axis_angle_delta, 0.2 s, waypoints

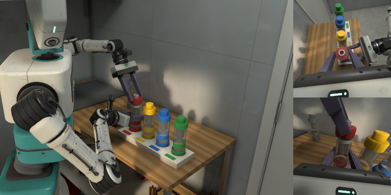R 426 209 946, 73 61 -31, 64 -77 -1, 50. L 416 206 1045, 32 -44 -84, -82 -57 -1, 56. Camera 187 -981 1547, 21 90 -38, 98 -22 4

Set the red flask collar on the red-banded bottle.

right position: -0.1 0.1 0.0; rotation: -0.41 -0.80 0.44 0.5; gripper: 3.8
left position: -0.2 -0.1 -1.0; rotation: 0.05 0.12 -0.99 10.0; gripper: 4.4
